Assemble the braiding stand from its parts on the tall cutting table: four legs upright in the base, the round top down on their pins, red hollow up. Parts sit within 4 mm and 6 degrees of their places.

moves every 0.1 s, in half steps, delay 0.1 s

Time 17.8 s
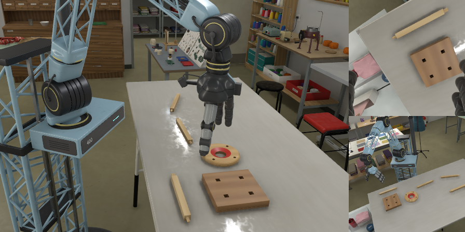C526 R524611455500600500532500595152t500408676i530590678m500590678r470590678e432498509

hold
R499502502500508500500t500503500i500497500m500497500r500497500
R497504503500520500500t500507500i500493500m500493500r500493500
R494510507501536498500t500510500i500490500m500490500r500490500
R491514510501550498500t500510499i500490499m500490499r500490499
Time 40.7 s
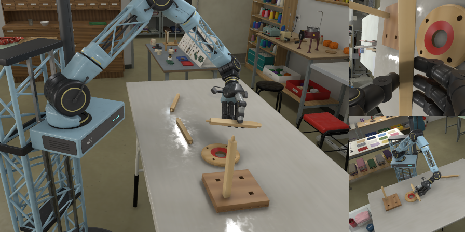C526 R564652553506555417474581552016t500478676i530516679m500518678r470519678e478535586

R501492376463474548500e522520493
R499490376464476552500
R498490375463476556500
R499490376464476559500
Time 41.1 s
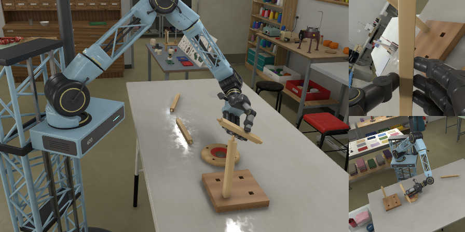C526 R564649526506535406438575523016t500478676i530516679m500518678r470519678e483538583

R498488373463480561500
R497488377465482561500
R497492385468484560500
R496494398471486554500
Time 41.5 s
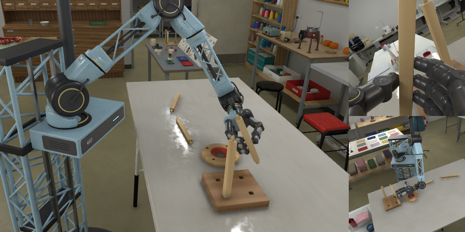C526 R564646500510514402410543497016t500478676i530516679m500518678r470519678e489542579

R496500414478488546500
R497504433482492537500
R499508450487496526500
R498512467492496516500
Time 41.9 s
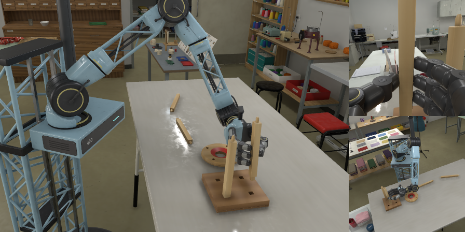C526 R563645482515503401401509485016t500478676i530516679m500518678r470519678e494546575

R499510479496498509500
R499506489
hold
R501502498
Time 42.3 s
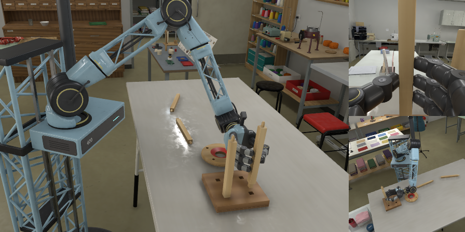C526 R563647477516500401401500484016t500478676i530516679m500518678r470519678e497549574

hold
hold
R501504502
R502510507501498498500
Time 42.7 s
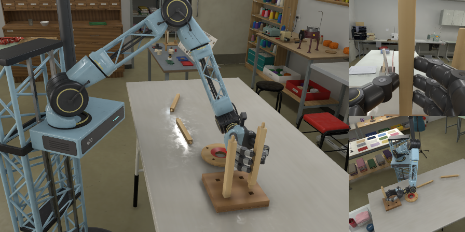C526 R563647477516500401401500484016t500478676i530516679m500518678r470519678e497549574

R504514507
R503512505
R502512499
R502514492
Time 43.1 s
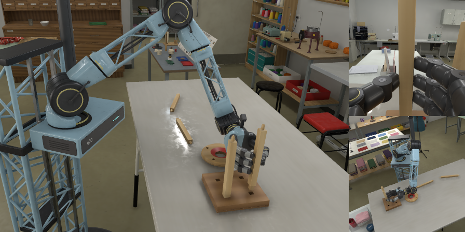C526 R564650478517500401401501483016t500478676i530516679m500518678r470519678e498551574

R501514490
R501512490
R502508494
R502506499
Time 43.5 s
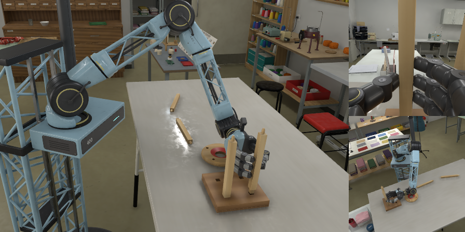C526 R564652476517500401401501483016t500478676i530516679m500518678r470519678e500553574

R499506502
R495510503t500520492r500488495
R496518501
R499524502
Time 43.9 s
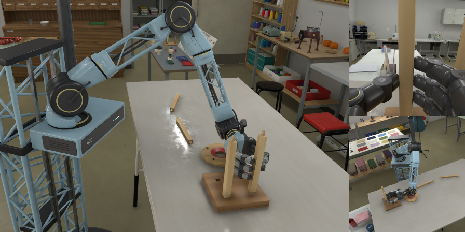C526 R564654476517500401401501483016t500478676i530516678m500518678r470519678e500555574

R502518501
hold
hold
R500502500t500510497i500494498m500494498r500494498
